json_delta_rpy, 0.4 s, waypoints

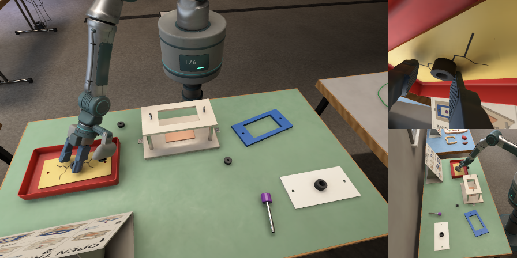R 677 -462 32, 55 -40 -73, 58 82 0, 54. Base. Camera 1069 -74 695, -64 5 -77, 7 100 1

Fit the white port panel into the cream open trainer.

{"arm": {"position": {"x": 2.1, "y": 5.9, "z": 29.3}, "rotation": {"roll": -0.1, "pitch": 0.0, "yaw": 0.0}}}
